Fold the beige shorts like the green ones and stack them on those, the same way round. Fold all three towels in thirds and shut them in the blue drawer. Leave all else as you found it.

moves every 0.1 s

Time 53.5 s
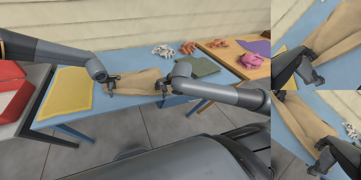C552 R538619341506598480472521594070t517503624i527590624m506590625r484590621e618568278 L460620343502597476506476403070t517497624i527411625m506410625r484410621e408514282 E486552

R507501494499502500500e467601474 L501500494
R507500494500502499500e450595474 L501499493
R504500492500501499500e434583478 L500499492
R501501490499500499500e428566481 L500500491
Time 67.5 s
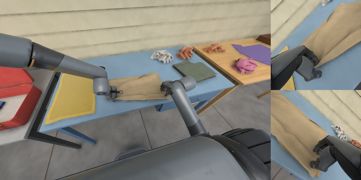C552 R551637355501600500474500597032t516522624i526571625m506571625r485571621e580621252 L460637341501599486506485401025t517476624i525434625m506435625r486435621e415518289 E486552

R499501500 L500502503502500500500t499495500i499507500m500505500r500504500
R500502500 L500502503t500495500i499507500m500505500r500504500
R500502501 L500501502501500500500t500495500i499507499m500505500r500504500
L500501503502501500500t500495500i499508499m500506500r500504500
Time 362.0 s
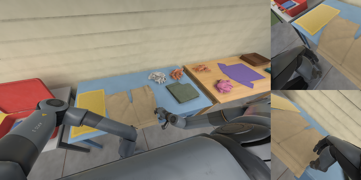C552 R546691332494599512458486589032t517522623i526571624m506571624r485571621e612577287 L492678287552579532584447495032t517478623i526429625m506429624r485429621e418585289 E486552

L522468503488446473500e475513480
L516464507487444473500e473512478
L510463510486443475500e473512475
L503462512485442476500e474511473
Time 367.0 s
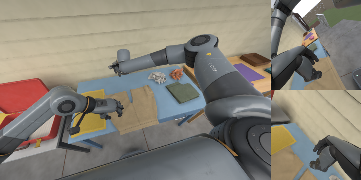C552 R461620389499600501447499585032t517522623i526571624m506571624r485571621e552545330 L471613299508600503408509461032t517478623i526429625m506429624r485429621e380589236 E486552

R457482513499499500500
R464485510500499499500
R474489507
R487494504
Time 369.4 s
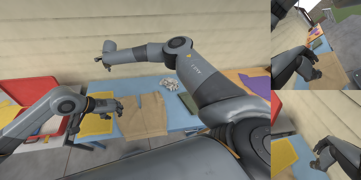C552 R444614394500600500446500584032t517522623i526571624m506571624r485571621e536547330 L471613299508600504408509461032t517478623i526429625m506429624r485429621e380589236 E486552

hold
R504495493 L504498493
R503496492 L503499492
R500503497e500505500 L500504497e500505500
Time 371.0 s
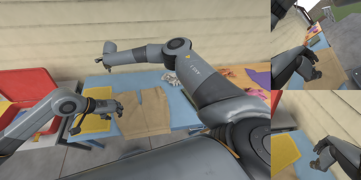C552 R444615394500600500446500584032t517522623i526571624m506571624r485571621e534548329 L471614299508600503408509461032t517478623i526429625m506429624r485429621e380589235 E486552

R500521499e500521500 L500521499e500521500
R500522501e500522500 L499522500e500522500
R500523501e500523500 L500523501e500522500
R500521500e500521500 L500521501e500521500
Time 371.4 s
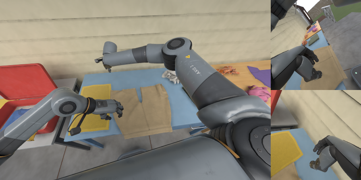C552 R444616394500600500446500584032t517522623i526571624m506571624r485571621e535548329 L471615299508600503408509461032t517478623i526429625m506429624r485429621e380589235 E486552

R500519499e500520500 L500519500e500520500
R500518499e500520500 L500519499e500520500
R500521500e500521500 L501521499e500521500
R500522500e500521500 L500521500e500521500
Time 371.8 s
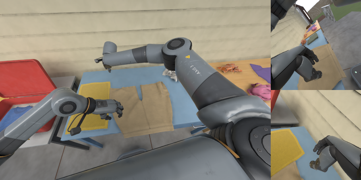C552 R444615394500600500446500584032t517522623i526571624m506571624r485571621e534548329 L471615299508600504408509461032t517478623i526429625m506429624r485429621e380589235 E486552

R500520500e500520500 L500519500e500520501
R500520500e500521500 L500521500e500521500
R500519500e500521500 L500520500e500521500
R501521500e500521500 L500521500e500521500
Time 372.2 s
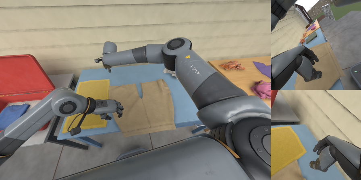C552 R444615394500600500446500584032t517522623i526571624m506571624r485571621e534548329 L471614299508600503408509461032t517478623i526429625m506429624r485429621e380589235 E486552

R501522500e500521500 L500521500e500521500
R500522500e500521500 L500522500e500521500
R500520500e500521500 L500521500e500521500
R500520499e500521500 L500520500e500521500
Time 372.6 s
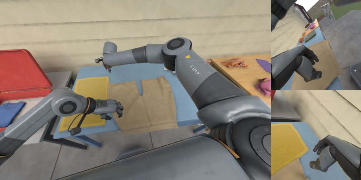C552 R444615394500600500446500584032t517522623i526571624m506571624r485571621e535548329 L471615299508600504408509461032t517478623i526429625m506429624r485429621e380589235 E486552

R500520499e500521500 L501519499e500521501
R500520500e500521500 L501520499e500521501
R500521500e500522500 L500522500e500521500
R500521500e500521500 L500521500e500521500
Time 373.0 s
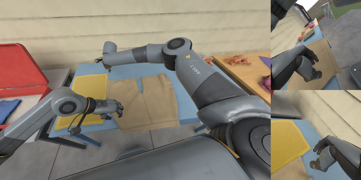C552 R444615394500600500446500584032t517522623i526571624m506571624r485571621e535548329 L471614299508600504408509461032t517478623i526429625m506429624r485429621e380589235 E486552

R500521500e500521500 L500521500e500521500
R500522500e500521500 L500522500e500521500
R500520500e500520500 L500520500e500521500
R500517500e501518500 L500517500e500520501
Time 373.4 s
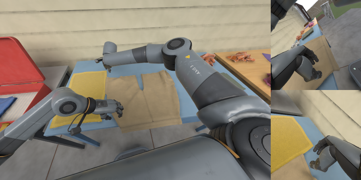C552 R444615394500600500446500584032t517522623i526571624m506571624r485571621e535548329 L471614299508600504408509461032t517478623i526429625m506429624r485429621e380589235 E486552

R500513500e501516500 L500513500e499518503
R500509500e501512500 L500509500e499513502
R501505500 L500506500e500507500
hold
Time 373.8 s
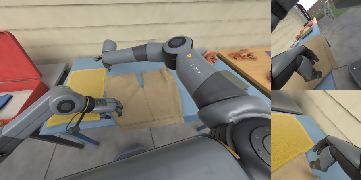C552 R444613394500600500446500584032t517522623i526571624m506571624r485571621e535546329 L471612299508600504408509461032t517478623i526429625m506429624r485429621e380589236 E486552

hold
R500501500
hold
hold
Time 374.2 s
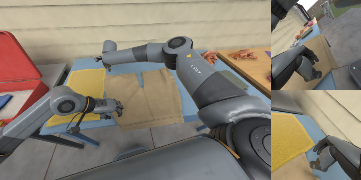C552 R444614394500600500446500584032t517522623i526571624m506571624r485571621e535547329 L471613299508600504408509461032t517478623i526429625m506429624r485429621e380589236 E486552

R499505500500501500500t500498500i500502500m500502500r500502500 L501505500t500501500i500499500m500499500r500498500
R499510500500502500500 L501511500
R498516500500502500500 L501517500
R497520500499503499500 L501522500t500501500
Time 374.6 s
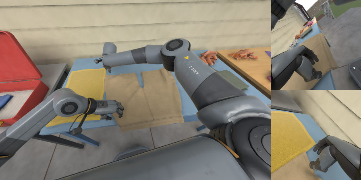C552 R443617394500600499447500585036t517521623i526573624m506573624r485573621e533549329 L471617299508600504408509461034t517478623i526428625m506428624r485427621e380590234 E486552

R497522500499504499500 L502524500500500499500
R497521500500504500500 L501523501
R498517500500503500500 L501519500
R499512500 L501513500
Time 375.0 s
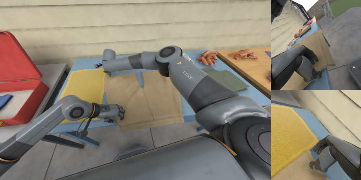C552 R442626394501600498452502588036t517520623i526573624m506573624r485573621e529555328 L472627299509600503408510461034t517479623i526428625m506428624r485427621e382593231 E486552

R499506500 L501507500
R500502500
hold
hold
hold
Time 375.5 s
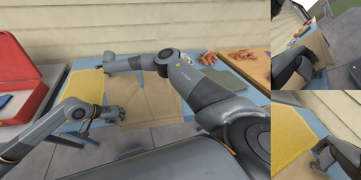C552 R442628395501600498452502588036t517520623i526573624m506573624r485573621e529556328 L472628299509600504408510461034t517479623i526428625m506428624r485427621e382594231 E486552

hold
L500500501
hold
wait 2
R500500500500501500500 L501501500
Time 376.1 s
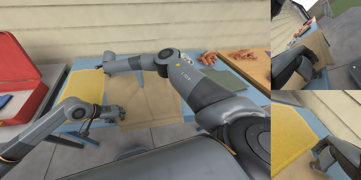C552 R442628395501600498453502588036t517520623i526573624m506573624r485573621e529556328 L472629299509600504408510461034t517479623i526428625m506428624r485427621e382594231 E486552

R500502500 L501502500
R500503500 L500502500
R500503500 L500503500
R500503499 L500503500
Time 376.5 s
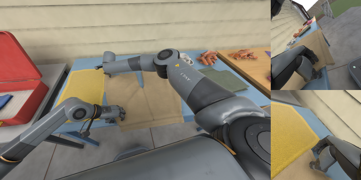C552 R442629395501600498453502588036t517520623i526573624m506573624r485573621e528556328 L472630299509600503408510461034t517479623i526428625m506428624r485427621e382594231 E486552

R500503499 L500503500
R501503500 L500502500
R500503500 L501502500
R500503500 L501503500
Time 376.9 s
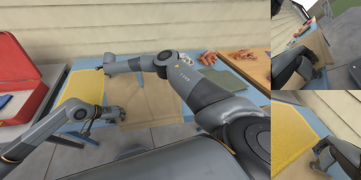C552 R442630395501600498453502588036t517520623i526573624m506573624r485573621e528557328 L472631299509600504408510461034t517479623i526428625m506428624r485427621e383595231 E486552

R500504500 L500503500
L500503500
hold
L500503501500500499500
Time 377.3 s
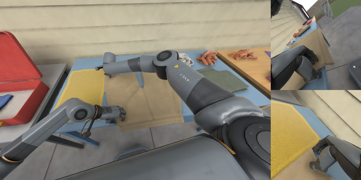C552 R442630395501600498453502588036t517520623i526573624m506573624r485573621e528557328 L472631300509600504408510461035t516479623i526428625m506428624r485427621e383595231 E486552

Rt500501500
hold
Lt501500501
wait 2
R500504500499500499500t500505500i500496500m500495500r500495500 L500503501500500501500t501495500i499506500m500504500r500506500
R500504499498500498500 L501503501499500502500t501494500
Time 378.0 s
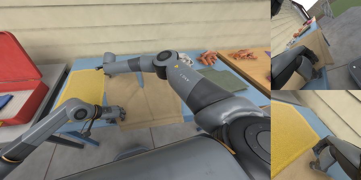C552 R442630395501600498453503588035t517521623i526573624m506572624r485572621e527557328 L472631300508600504408509461033t517479624i526429625m506429624r485428621e383595232 E486552

R501504498497499498500r500495500 L502502501499499502500t500494500i499506500m500504501r501506500
R502504497t500504500i500496500m500495500r500495500 L503502502t500494499i499506499m500504500r501506500
Rt500503500i500496500m500495500r500495500 L503502502500500500500t500494499i499506499m500505500r501506500
R502505497t500503500i500495500m500495500r500495500 L503502502t500494500i499506500m500506500r501506500
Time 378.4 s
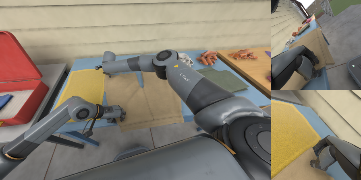C552 R442630394502600496453505588026t517526623i526571625m506565624r486566621e527557327 L473631300506600503408507461021t516473624i525437624m506434625r486437621e383595234 E486552

R502504496t500504500i500495500m500495500r500495500 Lm500505500r501506500
R502504496i499495500m500495500r500495500 L502501501t500496500i500504500m500505500r501506500
R502505497t500504500i499494500m500495500r500495500 L503502501t500494500i499506500m500505500r501506500
R502504497t500504500i499494500m500495500r500495500 L503503502t500493500m500505500r501506499
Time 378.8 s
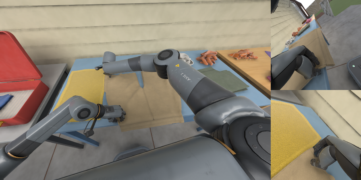C552 R443630393502600496453505588017t517530623i525568625m506559625r486560621e529557328 L474631300506600503408507461012t516470624i524442625m506441625r487444621e384596235 E486552

R503505496t500504500i499493499m500495500r500495500 L502503502t501493500i499506500m500505500r501506499
R503504497t500504500i499493499m500495500r500495500 L502503502t501491499i499506500m500506500r501506500
R502504497t500504500i499493500m500495500r500495500 L503502502t501490499i499506499m500506500
R502504497t500504500m500494500r500495500 L503502502t501490499i500505499m500506500r500503500
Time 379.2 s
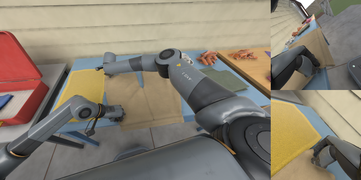C552 R444630392502600496453505588006t517534624i525560625m506555625r487554621e530556328 L475631301506600503408506461001t516465625i524448625m506447625r487451621e384596236 E486552

Rt500504500i500495500m500494499r500494500 Lt501491499m500506500
Rt500505500i499493499m500494499 L501502501t501489497i499506498m500503499
R501505499t499506500i499493500 Lt503477492i499513495m500506496
Rt499501500i499494500m500498499 Lt505467486i498519492m500509495
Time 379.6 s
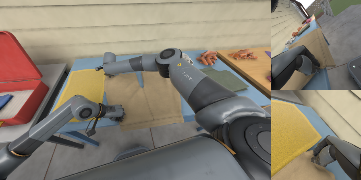C552 R444630392502600496453505588001t517536624i524555626m506552626r487548621e530556329 L475631301506600503408507461000t515464625i524450625m506450625r487452621e385597236 E486552

Ri499493498 Lt506465484i498519491m500510495
Rt501514496i499491497m500493497
R501504500t502525490i499487494m500490495 L500502501t506470486
Rt504533486i499483492m500487494
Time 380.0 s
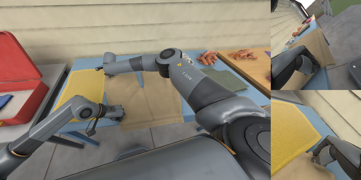C552 R444630392503600495453505588000t517537624i524552625m506552626r487548621e530556329 L476631301506600503408507461000t514459624i523455623m506450625r487452621e385597236 E486552

hold
hold
Rt504531486
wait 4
R503502500500500500500 L502499501
R506498500500499500500 L504496501500501500500
R510493500500498501500 L507492502
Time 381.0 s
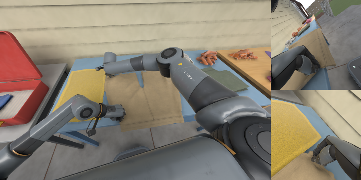C552 R445629391503600496452505588000t517538624i524552625m506551626r487548621e532555329 L476630301506600503408507461000t514459624i523455623m506450625r487452621e385597237 E486552

R512488501500497501500 L509489501500501499500
R512485501501497500500 L510488501500502499500
R511485500501497500500 L509488501
R509488501 L507490501501501499500
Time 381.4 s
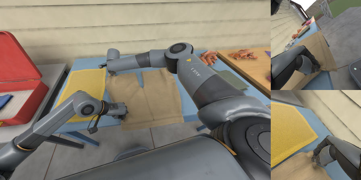C552 R450624391502600497448504586000t517538624i524552625m506551626r487548621e539551330 L480625302507600503407508463000t514459624i523455623m506450625r487452621e386597242 E486552

R506491501500498500500 L505493500
L503497500
R501498500 L501499500
hold
hold
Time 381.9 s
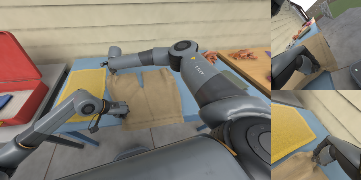C552 R451621392502600497447504585000t517538624i524552625m506551626r487548621e541550330 L482624302508600503407509464000t514459624i523455623m506450625r487452621e387598243 E486552

hold
R505496500501498500500 L504497500500501500500
R510491501501496499500 L508494501
R516485502502494499500 L512490502500501500500
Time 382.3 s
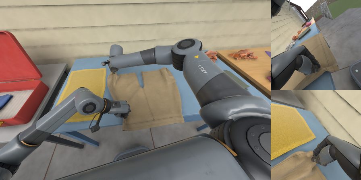C552 R454619392503600498444503582000t517538624i524552625m506551626r487548621e544549330 L484622302508600503407509465000t514459624i523455623m506450625r487452621e388598245 E486552

R520481502503493498500e522484499 L515488502500501500500
R522478503503492498500e523482498 L517486502
R522479503502492498500e522484497 L517486502500501500500
R522480502502492498500 L516486503500502500500
